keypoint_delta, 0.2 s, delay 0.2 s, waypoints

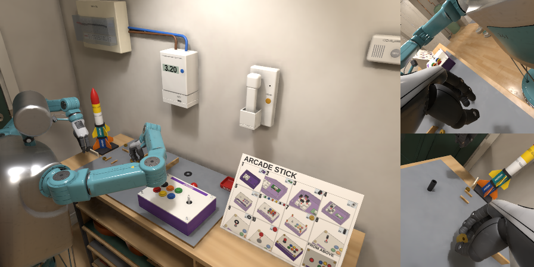R -313 774 1196, 0 100 0, -78 0 63, 13, tips 15 32 124, 24 61 125, 6 60 125. L -567 699 1194, 0 100 0, -69 0 73, 15, tips 15 -32 124, 24 -62 125, 6 -61 125. Base. Camera 842, 0 46 89, 100 1 0

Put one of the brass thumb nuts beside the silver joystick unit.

R578465376489501508509501491t501514496i499492498m500493497 L501500499497499506503500499t500500500i500501500m500501500 B500500500
